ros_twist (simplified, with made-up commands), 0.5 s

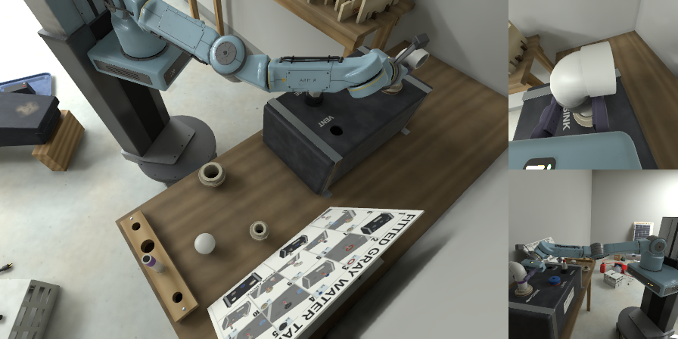R 880 56 244, 55 77 -33, 82 -58 2, 42. Camera 732 -648 729, -20 47 -86, 93 37 -1

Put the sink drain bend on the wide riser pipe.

twist: {linear: {x: 0.000, y: -0.001, z: 0.009}, angular: {x: 0.00, y: -0.01, z: -0.01}}
gripper: {position: 0.054}
